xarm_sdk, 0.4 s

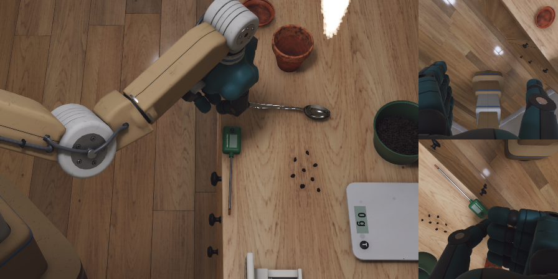R 563 -441 126, -1 1 -100, 0 100 1, 0, tips 0 0 181, 43 9 145, 14 9 145, -14 9 145, -43 9 145. L 685 -9 303, 0 0 -100, 0 -100 0, 156, tips 0 97 180, 43 -93 183, 14 -93 183, -14 -93 183, -43 -93 183. Camera -8 -938 1335, 36 33 -87, 71 -71 2
right.set_servo_cartesian([563.3, -440.6, 126.4, 179.3, -0.6, 180.0])
right.set_gripper_position(0)
right.move_thumb(0.0, -0.3, 180.8)
right.move_index(42.7, 9.4, 144.9)
right.move_middle(14.2, 9.4, 144.9)
right.move_ring(-14.2, 9.4, 144.9)
right.move_little(-42.7, 9.4, 144.9)
left.set_servo_cartesian([684.7, -9.1, 302.9, -179.8, 0.2, 0.2])
left.set_gripper_position(850)
left.move_thumb(0.0, 96.6, 180.2)
left.move_index(42.7, -93.4, 183.4)
left.move_middle(14.2, -93.4, 183.4)
left.move_ring(-14.2, -93.4, 183.4)
left.move_little(-42.7, -93.4, 183.4)

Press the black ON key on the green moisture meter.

right.set_servo_cartesian([567.3, -440.3, 118.1, 179.7, -0.5, 180.0])
right.move_thumb(0.0, 0.2, 181.0)
right.move_index(42.7, 9.2, 144.8)
right.move_middle(14.2, 9.4, 145.2)
right.move_ring(-14.2, 9.4, 145.2)
right.move_little(-42.7, 9.1, 144.8)
left.set_servo_cartesian([684.2, -9.2, 303.2, -179.8, 0.2, 0.1])
